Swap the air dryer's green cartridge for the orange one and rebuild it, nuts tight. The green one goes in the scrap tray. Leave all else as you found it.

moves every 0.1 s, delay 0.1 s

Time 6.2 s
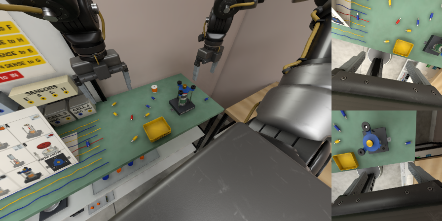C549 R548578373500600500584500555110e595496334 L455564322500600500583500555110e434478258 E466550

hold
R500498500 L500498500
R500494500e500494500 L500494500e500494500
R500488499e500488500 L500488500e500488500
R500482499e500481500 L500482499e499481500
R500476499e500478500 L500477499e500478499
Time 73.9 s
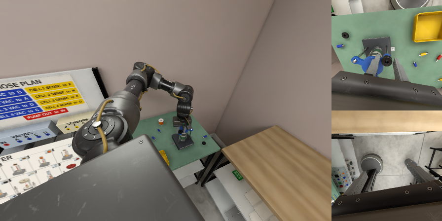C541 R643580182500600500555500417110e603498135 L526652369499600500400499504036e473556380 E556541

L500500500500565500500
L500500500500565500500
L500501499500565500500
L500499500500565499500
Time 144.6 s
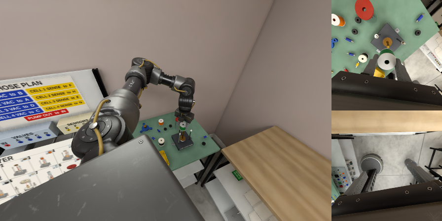C541 R643581182500600500555500417110e603498134 L528642374503600504578500438045e472551380 E556541

L455514459500506500500
L455521460499508501500e475511498
L457527461499508501500
L459530461499508500500
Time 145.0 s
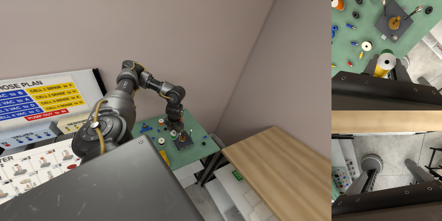C541 R643581182500600500555500417110e604499134 L512648359503600504573500431045e461554380 E556541

L459533462500506500500
L460535463500502500500
L462537465500495500500
L466538469499488500500
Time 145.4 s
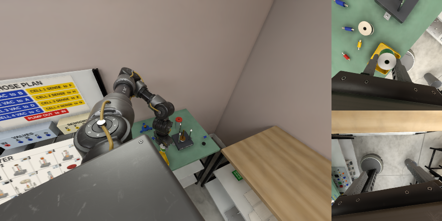C541 R643581182500600500555500417110e604499134 L496661344504600504569501427045e454562379 E556541

L475535478499488500500
L485529487500492500500e497518497
L494517495e500509499
L498506498e500502500
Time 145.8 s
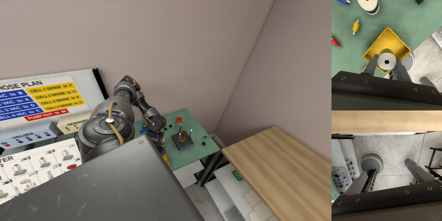C541 R643581182500600500555500417110e604498134 L487674336503600504578501437045e452572377 E556541

Le499499500
L500500500
hold
L500505500
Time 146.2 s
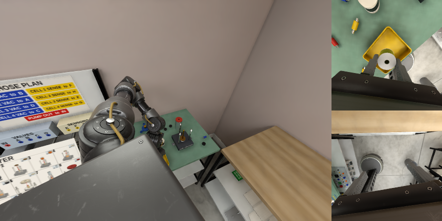C541 R643582182500600500555500417110e604499134 L487675336503600504578501437045e452573377 E556541

L500514500
L499522499
L499524500
L499521500
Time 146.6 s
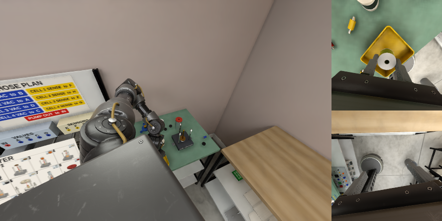C541 R643582182500600500555500417110e604499134 L486681336503600504578501437045e453576377 E556541

L500515500
L500509499499500499517
hold
hold
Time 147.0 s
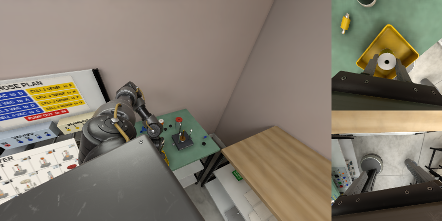C541 R643582182500600500555500417110e604499134 L487686336503600504578500437045e453579376 E556541

hold
hold
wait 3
L500488501
L500476505
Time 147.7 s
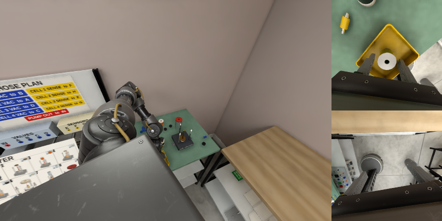C541 R643582182500600500555500417110e604499134 L486687336504600504578499437062e452579376 E556541

L501471520
L501474537
L502480554
L502485563
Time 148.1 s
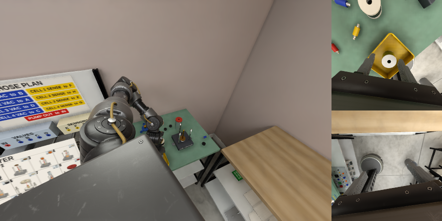C541 R643582182500600500555500417110e604499135 L487677343504600504578499437062e446571376 E556541

L502490568e483482497
L503492570e491485499
L503495569
L503496569
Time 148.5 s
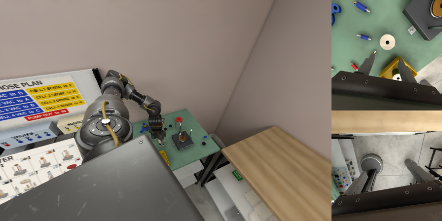C541 R643581182500600500555500417110e604498134 L488672368504600503578499437062e438563375 E556541

L502498569
L503500569
L503502569
L503504568
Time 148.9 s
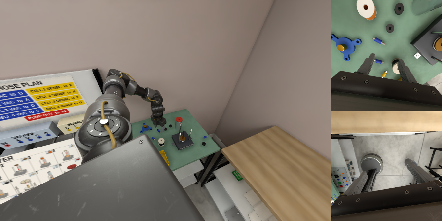C541 R643581182500600500555500417110e604499134 L489671396504600503578499437062e442563376 E556541

L503507566
L502510559e547514506
L502516540
L501519522502500501500
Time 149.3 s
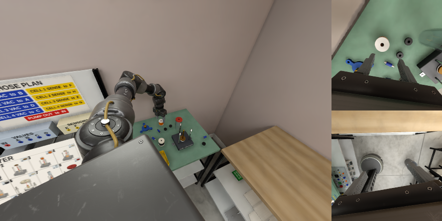C541 R643581182500600500555500417110e604499134 L490673418504600503578498437062e457567379 E556541

L500516507
hold
hold
hold
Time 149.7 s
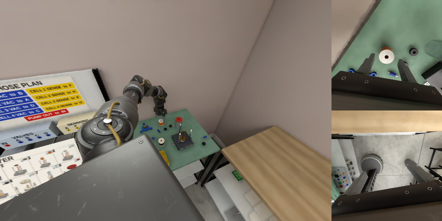C541 R643582182500600500555500417110e604499134 L490679426503600504578500437062e465572379 E556541

hold
hold
hold
L500500500
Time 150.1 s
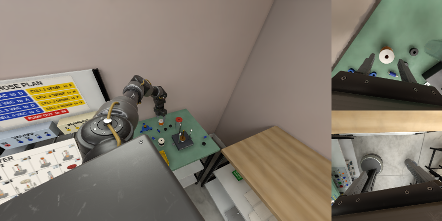C541 R643582182500600500555500417110e604499134 L490679426503600504578500437062e464572379 E556541

hold
L500500500
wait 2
L500511500
L500520499
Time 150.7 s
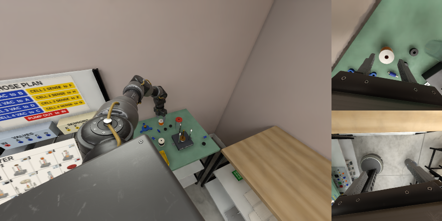C541 R643582182500600500555500417110e604499134 L491679427503600504578500437062e465572379 E556541

L499523499
L500517500
L500510500
hold
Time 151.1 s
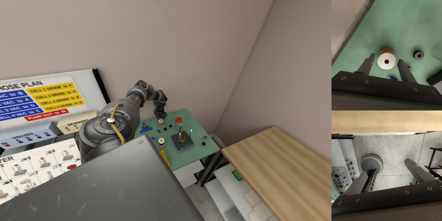C541 R643582182500600500555500417110e604499134 L490687426503600504578500437062e468578377 E556541

hold
L500499500500500500460
L500499500500500500460
L500500500500500500460
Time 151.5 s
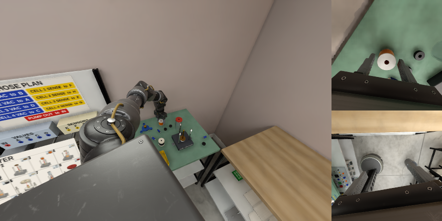C541 R643582182500600500555500417110e604499134 L490688426503600504578500437062e469579377 E556541

L500500500500500500460
L500500500500500500460
L500500500500500500490
L500500500500500500490
L500500500500500500490
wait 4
L500484499
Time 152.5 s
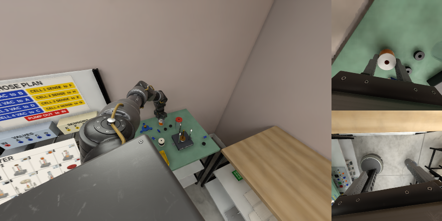C541 R643582182500600500555500417110e604499134 L491688426503600504578500437045e469579377 E556541

L502466498
L507449492
L514442484e476458505
L522442475
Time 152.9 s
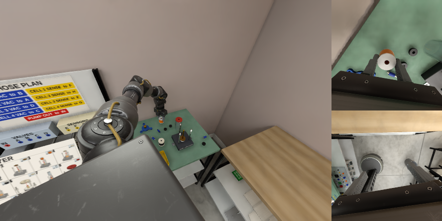C541 R643582181500600500555500417110e604499134 L492677425503600504578500437045e462571379 E556541

L529446468
L535454462
L538460458
L541467454499499500500
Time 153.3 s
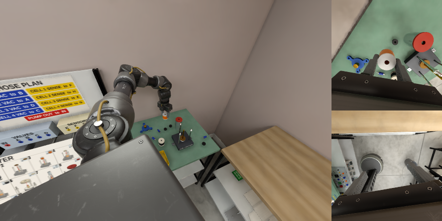C541 R643581182500600500555500417110e604499135 L502656414504600505578500437045e455558380 E556541

Re500500500 L543473453e519487502
L546480450
L546486450
L544496452
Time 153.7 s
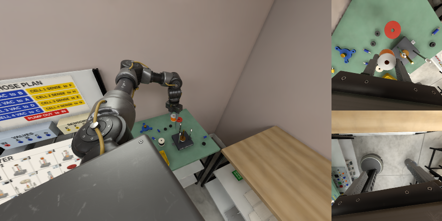C541 R643581182500600500555500417110e604498134 L516645399504600505578500438045e461553380 E556541

L538506457
L525517472
L513522485e519509500
L503517496
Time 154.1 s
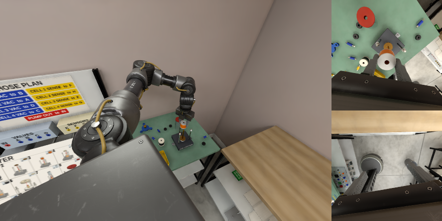C541 R643582182500600500555500417110e603499135 L532646380503600504578500438045e474555380 E556541

hold
hold
hold
hold
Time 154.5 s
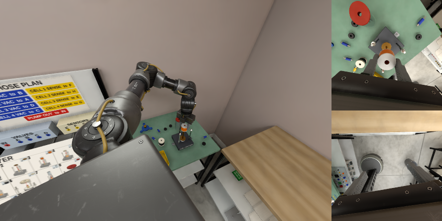C541 R643581182500600500555500417110e604498134 L534650379503600504579500438045e476556380 E556541

hold
L500504500
L500508501
L500510500
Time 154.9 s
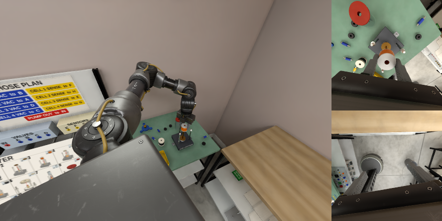C541 R643581182500600500555500417110e603498135 L534650379503600504578500438045e476556380 E556541

L500509500
L500506500
L500503500
hold
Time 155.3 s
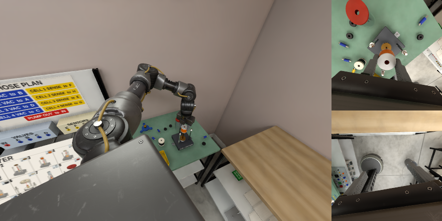C541 R643581182500600500555500417110e604498134 L534654379503600504578500438045e477558380 E556541

hold
hold
L500512500
L500524500
L500534500
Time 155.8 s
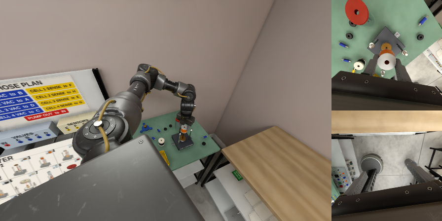C541 R643581182500600500555500417110e604498134 L534655379503600504579500438045e477559380 E556541

L500535500
L500536500e510518497
L500533500
L500526500
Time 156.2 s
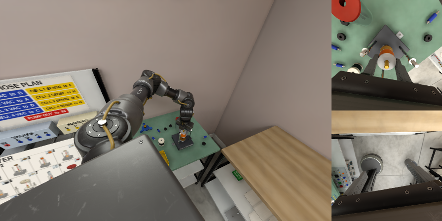C541 R643581182500600500555500417110e604498134 L534669379503600504578500438045e480566379 E556541

L500519500500500500518
L500509500
L500503500
hold
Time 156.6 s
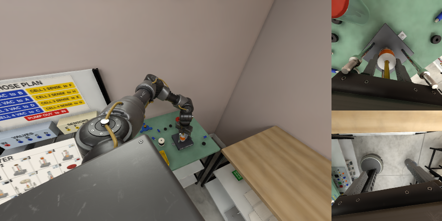C541 R643581182500600500555500417110e604498134 L534677379503600504578500438046e483571378 E556541

hold
hold
hold
hold
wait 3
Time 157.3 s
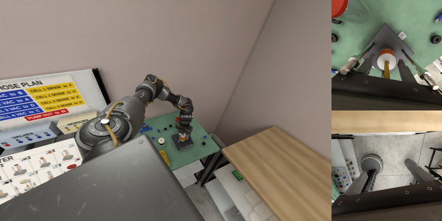C541 R643581182500600500555500417110e604498134 L534677379503600504578500438063e483571378 E556541

hold
L499488499
L499475499
L500459500
L499451500e490472504
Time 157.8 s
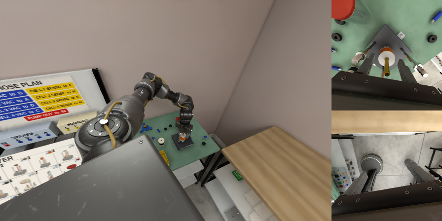C541 R643581182500600500555500417110e603498134 L533671379503600504579500438063e481568378 E556541

L495447499e484470504
L488451498e481472504
L472466496
L456482495499499501500
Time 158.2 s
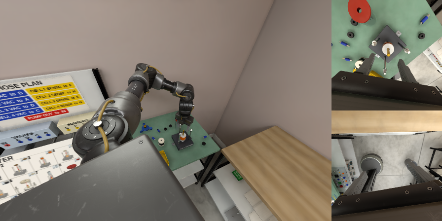C541 R643581182500600500555500417110e603498135 L531651378504600504578500438063e475557380 E556541

L443501493498499502500
L440515493498498502500
L443528492e455511493
L449536492498499501500e463510493
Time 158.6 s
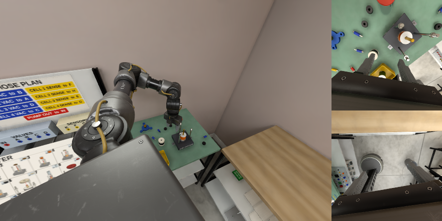C541 R643580182500600500555500417110e603498135 L512651376502600503579500439063e457556380 E556541

L457544493498499501500
L466549495498499501500
L479544498499499501500
L490536499
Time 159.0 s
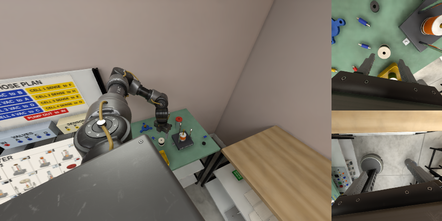C541 R643581182500600500555500417110e603498135 L494669374500600500580500440063e445562378 E556541

L498521500
hold
hold
hold
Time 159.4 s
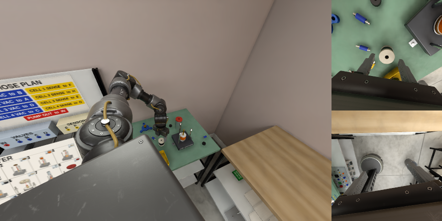C541 R643581182500600500555500417110e603498134 L492677373500600500580500441063e447566377 E556541

hold
L500511499
L500523499
L500532499
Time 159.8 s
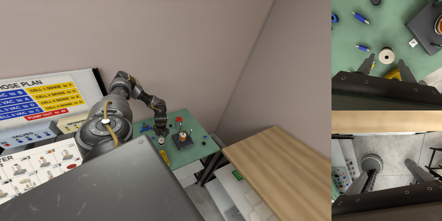C541 R643581182500600500555500417110e604498135 L493679373500600500580500441063e448566378 E556541

L500532500
L500526500
L500518500
L500509500
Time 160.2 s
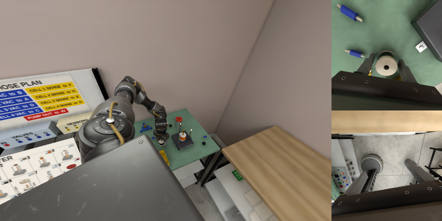C541 R643581182500600500555500417110e603498134 L492691373500600500581500441063e453573377 E556541

hold
hold
L500500500500500500460
L500500500500500500460
L500500500500500500460
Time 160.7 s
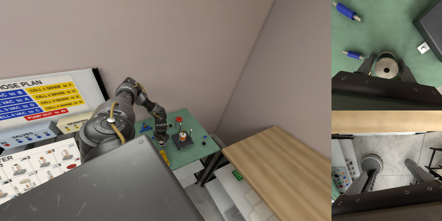C541 R643581182500600500555500417110e603498134 L493692373500600500580500441063e454574377 E556541

L500499500500500500460
L500499500500500500490
L500500500500500500490
L500500500500500500490
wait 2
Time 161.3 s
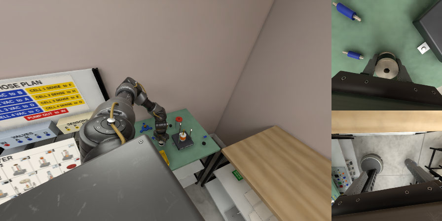C541 R643581182500600500555500417110e603498134 L492692373500600500580500441046e454574377 E556541

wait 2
L501485500e496489501
L502469500e489482501
L504451500e483473501
L507442500e484472501
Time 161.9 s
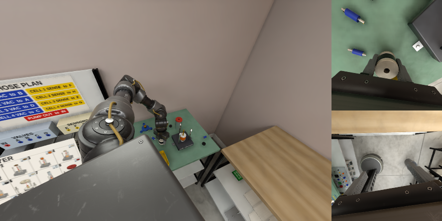C541 R643581182500600500555500417110e603498134 L493686373500600500580500441046e452571377 E556541

L515437502500501500500
L523439504
L534444505500501501500
L544452507500501501500
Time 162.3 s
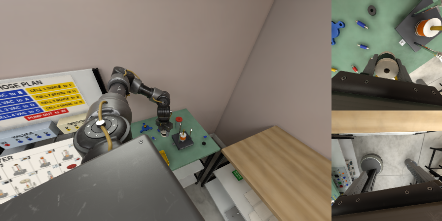C541 R643581182500600500555500417110e604498135 L500661374501600500580499440046e447561378 E556541

L554464508
L560475509500501501500
L561491508e561493503
L555505507500501500500
